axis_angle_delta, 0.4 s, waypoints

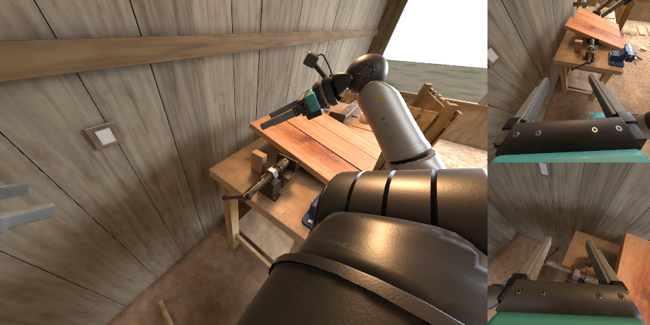R 312 -438 363, 77 25 -58, 30 -95 -1, 70. L 371 36 392, 20 -83 -51, -96 -28 8, 80. Camera 68 -63 568, 52 -56 -64, -73 -68 0

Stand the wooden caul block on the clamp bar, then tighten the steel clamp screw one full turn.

right position: 5.2 -8.0 -13.5; rotation: -0.07 0.12 -0.99 11.9
left position: 0.0 0.0 0.0
